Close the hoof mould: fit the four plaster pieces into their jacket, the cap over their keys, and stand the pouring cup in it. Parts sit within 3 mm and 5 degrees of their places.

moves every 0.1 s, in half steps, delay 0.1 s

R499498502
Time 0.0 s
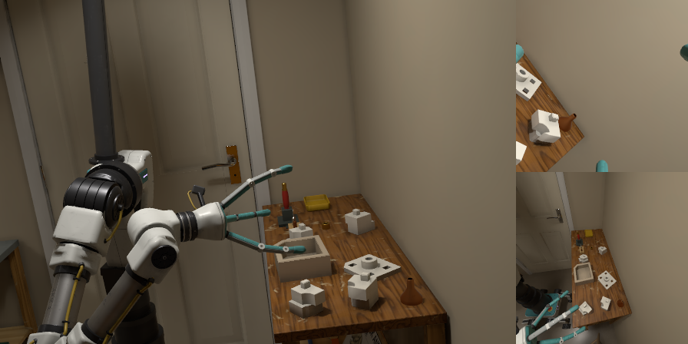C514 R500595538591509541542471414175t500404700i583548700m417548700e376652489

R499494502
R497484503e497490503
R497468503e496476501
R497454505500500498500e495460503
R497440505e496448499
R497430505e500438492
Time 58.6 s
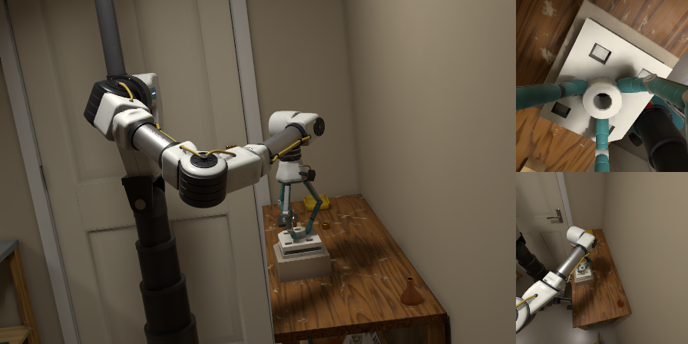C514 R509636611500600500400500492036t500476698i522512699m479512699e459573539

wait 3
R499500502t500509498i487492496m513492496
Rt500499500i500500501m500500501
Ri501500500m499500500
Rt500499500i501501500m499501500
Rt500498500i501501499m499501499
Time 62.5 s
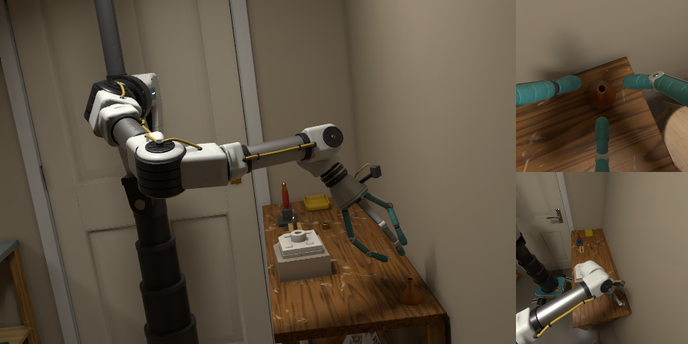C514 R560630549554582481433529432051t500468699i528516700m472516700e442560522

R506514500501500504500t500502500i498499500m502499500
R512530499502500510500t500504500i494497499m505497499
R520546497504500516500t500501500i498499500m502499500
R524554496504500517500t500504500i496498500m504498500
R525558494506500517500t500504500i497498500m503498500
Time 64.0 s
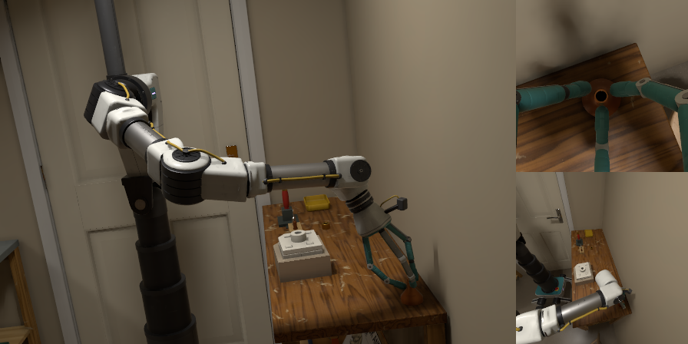C514 R567650547543589485429522433026t500479699i516509699m484509699e452567531

hold
Rt500504500i496498500m504498500
Rt500501500i498499499m502499499
Rt500505498i493496497m507496497
Rt500510497i487493495m512493495
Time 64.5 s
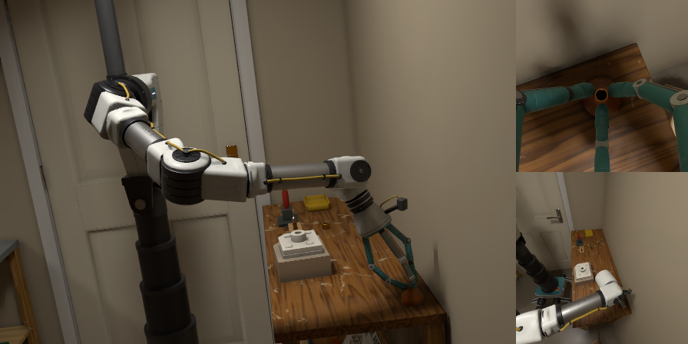C514 R567650547543589485429523433017t500484699i512507700m488507699e452567531

Rt500512496i485492494m514492495
Ri485491494
hold
Ri485490494
hold
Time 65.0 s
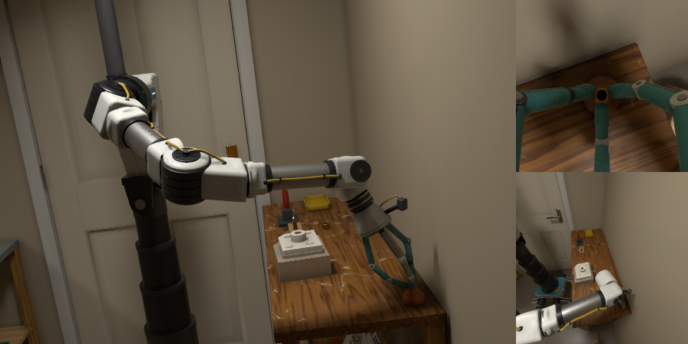C514 R567650547543589485429522433012t500486698i511507699m491505698e452567531

hold
R494482501506504499500
R486468503516512498500
R472464503538526495500
R456474505558540494500
R445486503573550496500
R441494504580556499500t500511496i485488493m513495495
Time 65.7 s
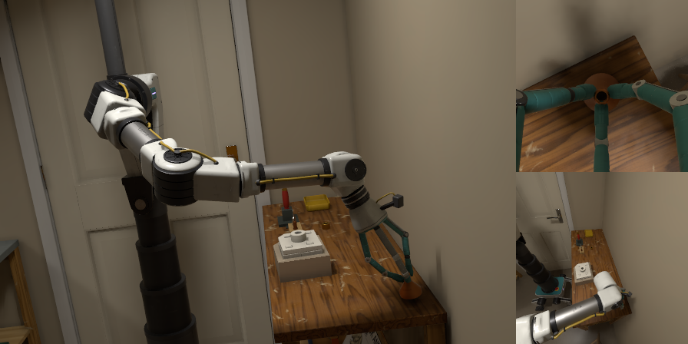C514 R563646548543590494423534445012t500487698i511507699m491505698e447567527

R441496504583558504500t500512496i484488493m514494495
R440496507582556508500
R439496505584554514500
R441498504583554519500
R441500504584552522500
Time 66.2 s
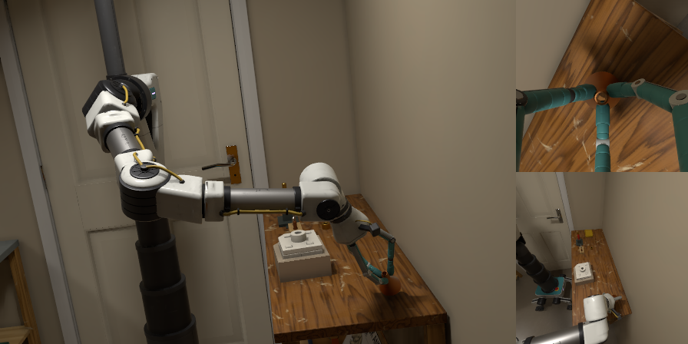C514 R552645551546585526412547501011t500487698i511505699m491506698e431571521

R441500504585550526500
R442502506584546531500
R442502506584544533500
R442502506583540537500
R440504509582538541500i482491493m512491495
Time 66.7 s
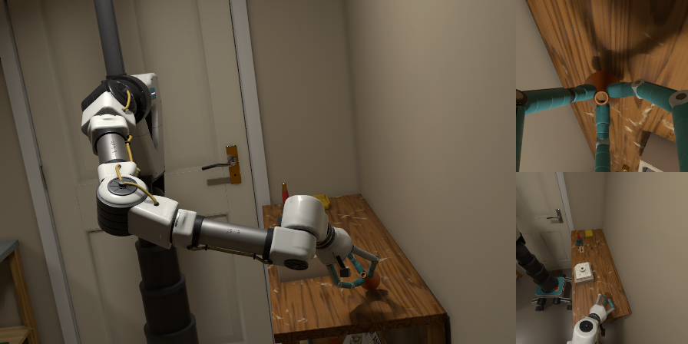C514 R541645554546570555415515551011t500487698i511505699m492506698e420576520

R442508508581532544500
R447516509575528543500
R461532508556520534500
R473546507536512522500t500511496i484489493m514492494
R487546505
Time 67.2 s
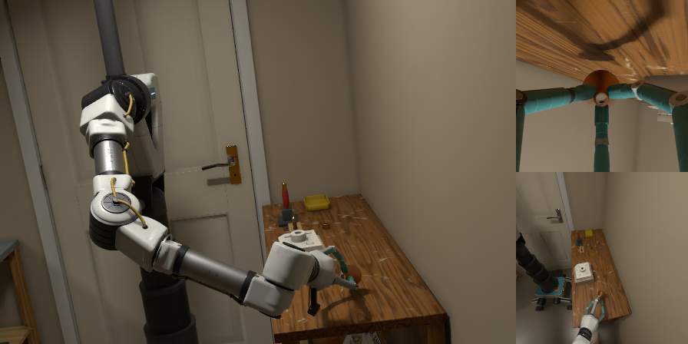C514 R530647557545547576432463563011t500487698i510506699m490505699e415584523

R493542506
R497534505
R497528503
R497520503
hold
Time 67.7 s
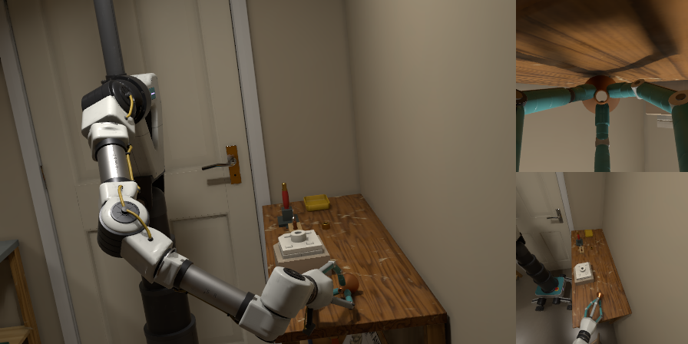C514 R529654557545542579435455561012t500487698i511505699m491506698e417590527

hold
hold
hold
Rt500505499i492495497m508495498
Rt500499500i500499500m500500501
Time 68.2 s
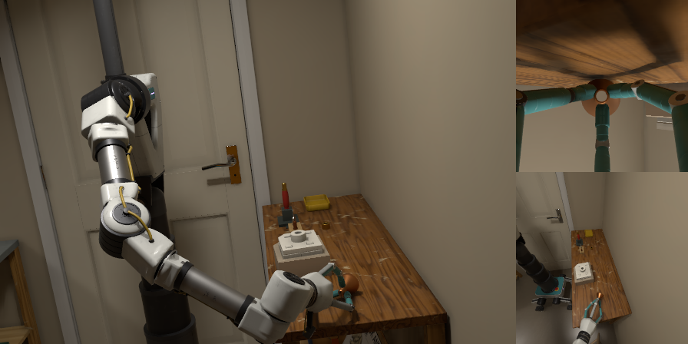C514 R529655557545541579435455561012t500487698i511506699m490506698e417590528

Ri501500500m499500500
Rt500499500i501501500m499501500
Rt500499499i501501499m499501499
Rt500498499i502501499m498501500
Rt500497499m497502500
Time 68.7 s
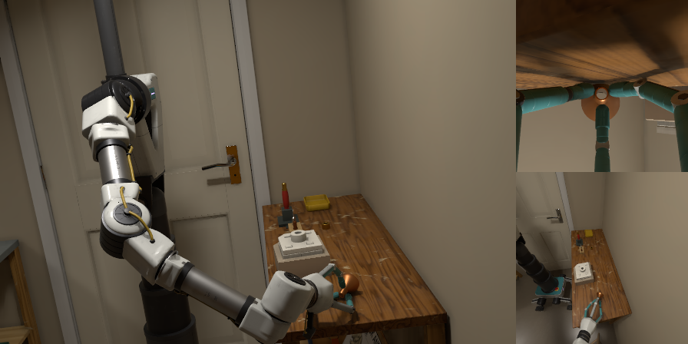C514 R529656557544542579435455561018t500484698i513507699m488508698e418591528

Rt500498500m498501500
R495490497t500499501i504502501m498501501
R490478486t500498501m497501501
R487452481498500500500t500498501i503502500m497501501
R487420483493500504500t500498501
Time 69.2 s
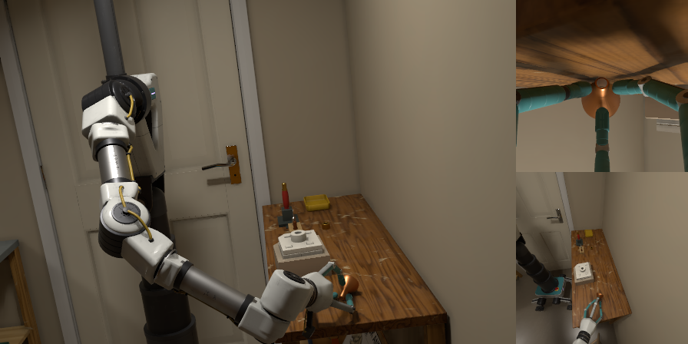C514 R528655556545543579435455561027t500480699i518510700m483510699e417590527

R493406498480500511500i501501500
R501414512464500521500
R508434525451500529500
R512454530442498531500m499501501
R512468532440498531500
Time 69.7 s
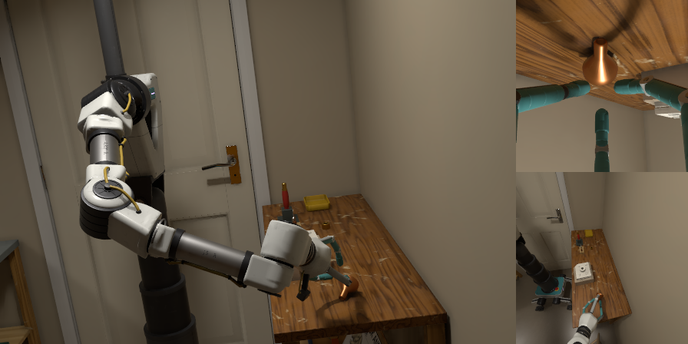C514 R528642556538561569440460569029t500479699i519511699m482510699e413576518

R514476532438498532500
R514480532438500534500
R516482531436500534500
R518484531436502534500
R518486533436502534500
